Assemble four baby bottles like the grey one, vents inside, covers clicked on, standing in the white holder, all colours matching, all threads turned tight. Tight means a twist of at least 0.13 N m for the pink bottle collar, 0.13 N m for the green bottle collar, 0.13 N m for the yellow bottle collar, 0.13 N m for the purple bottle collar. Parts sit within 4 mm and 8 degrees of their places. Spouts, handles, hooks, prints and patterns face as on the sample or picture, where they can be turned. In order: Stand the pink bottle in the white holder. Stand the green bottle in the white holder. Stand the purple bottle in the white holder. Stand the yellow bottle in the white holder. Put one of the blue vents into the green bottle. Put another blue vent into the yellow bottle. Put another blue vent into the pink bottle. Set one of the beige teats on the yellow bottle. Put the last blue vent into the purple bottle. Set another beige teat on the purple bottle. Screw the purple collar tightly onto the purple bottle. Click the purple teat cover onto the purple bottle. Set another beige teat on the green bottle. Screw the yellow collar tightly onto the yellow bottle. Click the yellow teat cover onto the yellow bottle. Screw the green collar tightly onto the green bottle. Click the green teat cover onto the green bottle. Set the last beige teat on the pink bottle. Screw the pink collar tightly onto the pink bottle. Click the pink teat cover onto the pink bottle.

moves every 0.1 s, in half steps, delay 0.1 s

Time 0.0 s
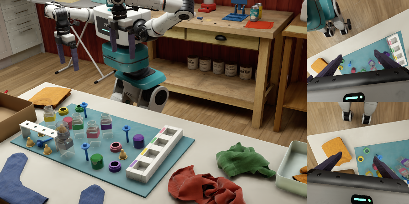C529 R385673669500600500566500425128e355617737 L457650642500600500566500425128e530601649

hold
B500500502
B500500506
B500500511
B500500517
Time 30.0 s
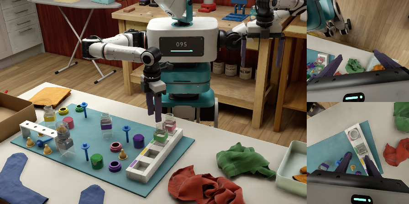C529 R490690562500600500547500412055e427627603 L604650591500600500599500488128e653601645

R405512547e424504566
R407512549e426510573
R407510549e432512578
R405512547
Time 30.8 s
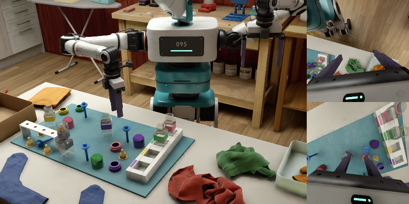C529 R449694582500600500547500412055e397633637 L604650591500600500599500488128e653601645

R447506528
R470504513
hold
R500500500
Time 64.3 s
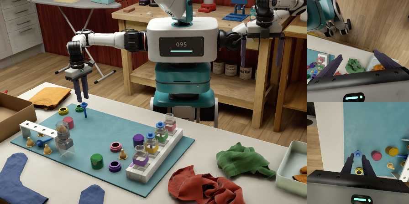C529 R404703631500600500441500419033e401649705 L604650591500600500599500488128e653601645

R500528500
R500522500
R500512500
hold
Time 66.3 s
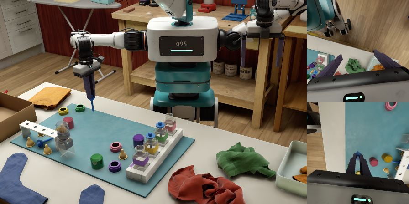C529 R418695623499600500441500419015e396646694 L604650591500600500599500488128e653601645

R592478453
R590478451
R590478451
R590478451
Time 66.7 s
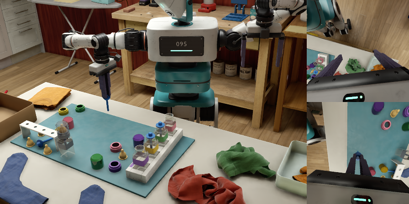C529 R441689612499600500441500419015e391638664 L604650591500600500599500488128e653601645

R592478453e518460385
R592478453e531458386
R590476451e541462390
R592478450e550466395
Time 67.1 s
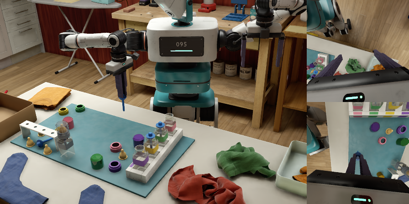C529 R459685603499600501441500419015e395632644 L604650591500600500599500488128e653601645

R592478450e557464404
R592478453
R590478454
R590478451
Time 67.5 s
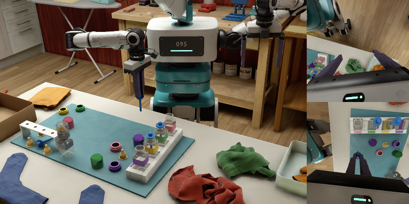C529 R479680592499600501441500419015e408624622 L604650591500600500599500488128e653601645

R590478451
R589478453
R585482455
R567492463
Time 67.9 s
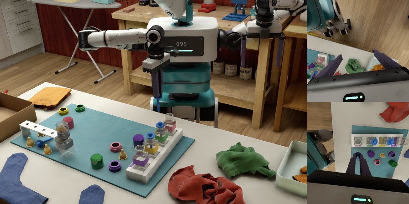C529 R499675582499600501441500419015e426619606 L604650591500600500599500488128e653601645

R548500473
R523502486
hold
hold
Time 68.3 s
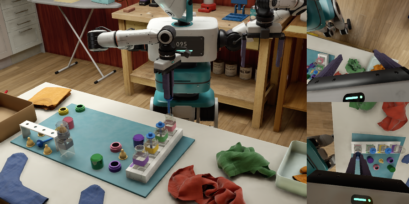C529 R507675577500600500441500419015e437618601 L604650591500600500599500488128e653601645

R500500500
hold
R500512500
R497534500
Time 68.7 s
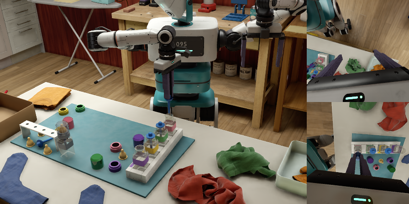C529 R507675577500600500441500419015e437618601 L604650591500600500599500488128e653601645

R498554499e493520496
R501568498e494524495
R500566500
R500554500
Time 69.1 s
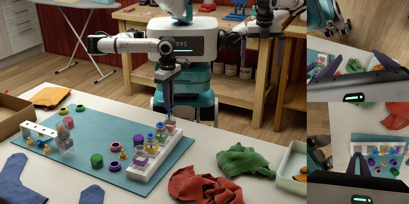C529 R507687577500600500441500419015e436622600 L604650591500600500599500488128e653601645

R500538500
R500528500
R500518500
hold
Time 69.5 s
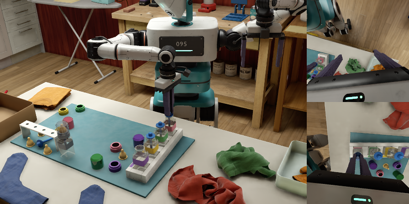C529 R507696577500600500441500419015e435626599 L604650591500600500599500488128e653601645

hold
R500500500500500500514
hold
hold
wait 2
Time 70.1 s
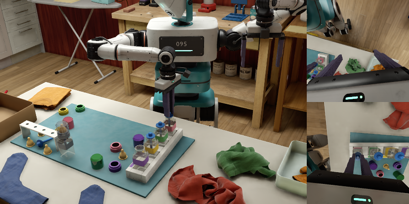C529 R507696577500600500441500419029e435627599 L604650591500600500599500488128e653601645

hold
R500496500
R500478500500504500500
R497458500500510500510
R483454501500514500500
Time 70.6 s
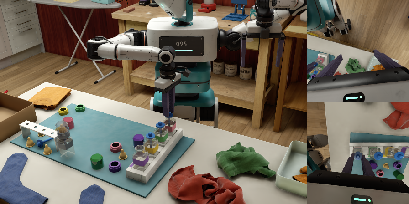C529 R507693577500600500439500420029e435625599 L604650591500600500599500488128e653601645

R463462500500516500500
R438480499500520500500
R415500500500524500500
R402512499500526500500
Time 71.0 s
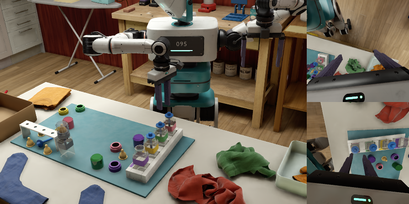C529 R499686577500600500431500428039e429623603 L604650591500600500599500488128e653601645

R397514500500526500500
R397514500502526501500
R397516500502528501500e439510564
R397516500502528501500
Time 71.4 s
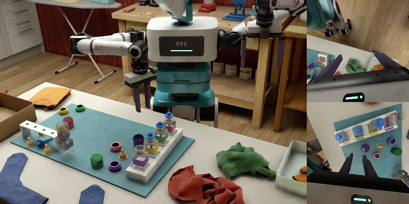C529 R477689576501600500418500443039e413627615 L604650591500600500599500488128e653601645

R397514500500528500500
R397514500499528502500
R397514500500528503500
R397514500502526501500
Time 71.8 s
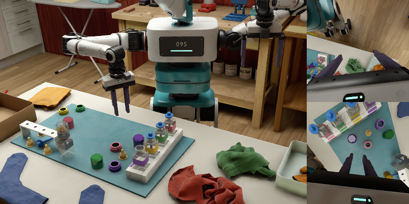C529 R454692576501600500407501462039e401630630 L604650591500600500599500488128e653601645

R397516500500526500500
R397516500499528502500
R395514499500528503500
R397514500502528501500
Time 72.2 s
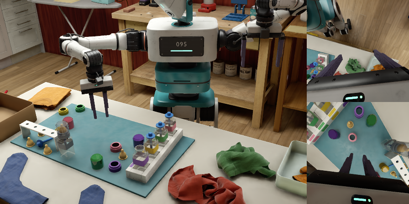C529 R431695576501600500402501482039e395635642 L604650591500600500599500488128e653601645

R397514500500528500500e491506532
R397514500499528502500e493500526
R398512498499526502500
R398514498499526502500
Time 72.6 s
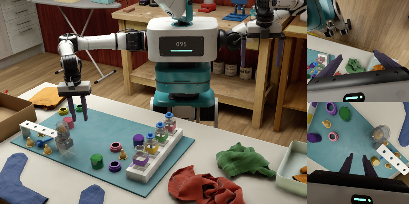C529 R408699576501600500400501504039e393636650 L604650591500600500599500488128e653601645

R397516500500528503500
R397514500500528503500
R398514498499528502500
R396514497499528502500
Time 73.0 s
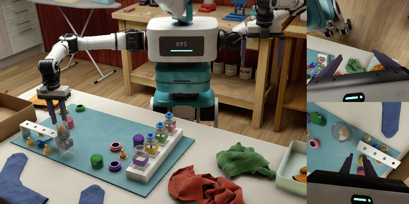C529 R386702576501600500403501525039e393638651 L604650591500600500599500488128e653601645

R396514497500526503500
R399514497500526503500
R403512498499526502500
R422510498499520502500
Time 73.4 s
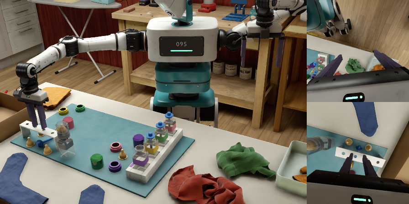C529 R360705576501600500412501547039e395639641 L604650591500600500599500488128e653601645

R444508497500514503500
R473504495500508503500
R493500496
hold
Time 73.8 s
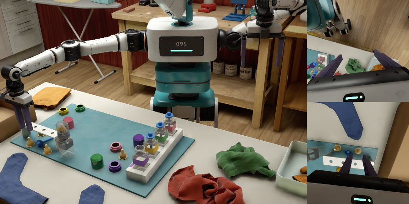C529 R350707576501600500416501555039e398639634 L604650591500600500599500488128e653601645

hold
R500526497
R500554500
R500572500
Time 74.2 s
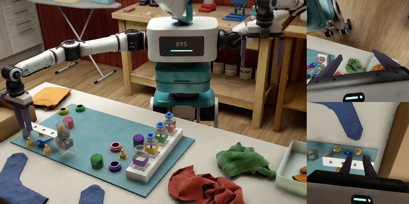C529 R350709576500600500416500555039e398640634 L604650591500600500599500488128e653601645

R500572500
R501560498
R501544498
R500524500
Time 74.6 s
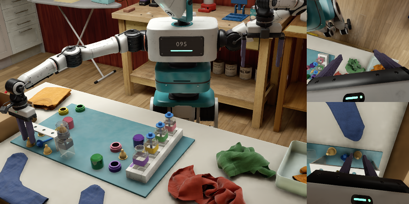C529 R350725576500600500416500555039e399648632 L604650591500600500599500488128e653601645

hold
hold
R500498500500500500486
hold
hold
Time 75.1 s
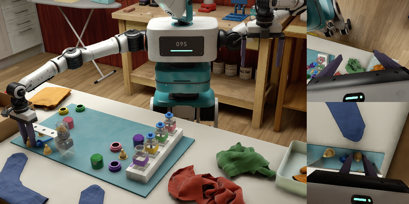C529 R350726576500600500416500555039e399648632 L604650591500600500599500488128e653601645

hold
hold
hold
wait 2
R500478500
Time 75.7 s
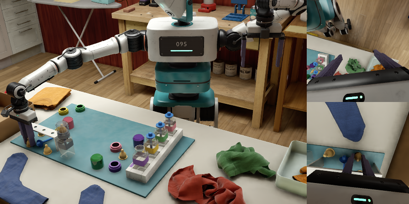C529 R350726576500600500416500555028e399648632 L604650591500600500599500488128e653601645

R500452500
R499424502
R500406500500498500500
R507398498500488500500
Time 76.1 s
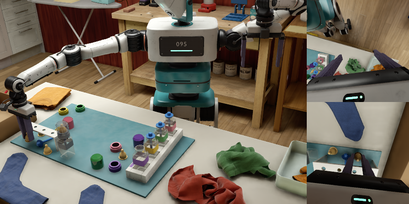C529 R350717576500600500416500555028e398644634 L604650591500600500599500488128e653601645

R520400496500478500500e496452507
R540412490501470498500
R564426484501466498500
R584446477500466500500
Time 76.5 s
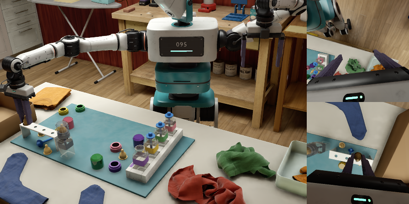C529 R357693574500600500408500538028e397633638 L604650591500600500599500488128e653601645

R595462474500466500500
R597472474501466498500
R600476473501466498500
R602480472500466497500
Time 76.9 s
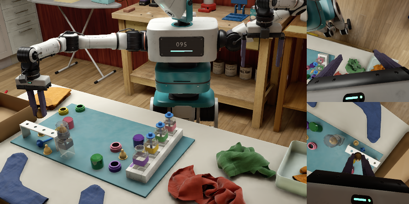C529 R374686569499600500401499516028e396631641 L604650591500600500599500488128e653601645

R602482472500466497500
R602488472501466498500
R602494472501466498500
R603500470501466498500e517488472
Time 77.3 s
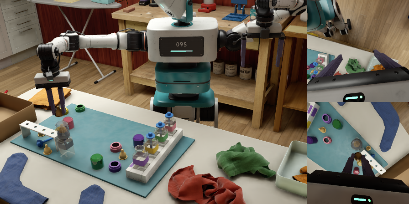C529 R397682563499600500400499490028e398630637 L604650591500600500599500488128e653601645

R604504472500466497500
R603506473498466499500
R602508472500466500500
R602506472500466500500
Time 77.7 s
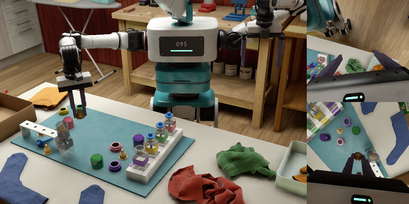C529 R419682557500600500406500465028e402628629 L604650591500600500599500488128e653601645

R602506472500466497500
R602508472500466497500
R602508472500466500500
R602506472500466500500e552488450
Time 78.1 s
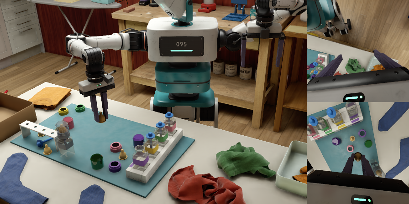C529 R442684551500600500419500442028e410627618 L604650591500600500599500488128e653601645

R602508472498466499500
R602506472498466499500
R600508473498466499500
R599510472500466500500
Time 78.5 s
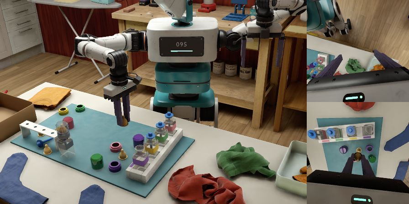C529 R467685544500600500439500420028e426626604 L604650591500600500599500488128e653601645

R595510474500468500500
R575512481498474499500
R550516485498482499500
R525510493498490499500
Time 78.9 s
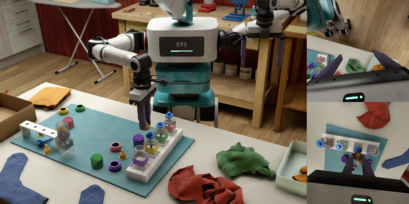C529 R484688540500600500457500410028e437627598 L604650591500600500599500488128e653601645

hold
hold
hold
R498514499
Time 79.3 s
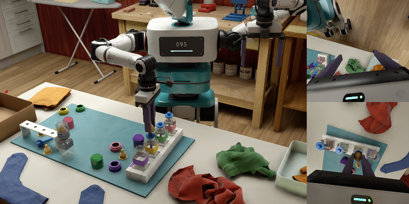C529 R488689539500600500461500408028e440628597 L604650591500600500599500488128e653601645

R500528497
R500530500
R500522500
R500512500
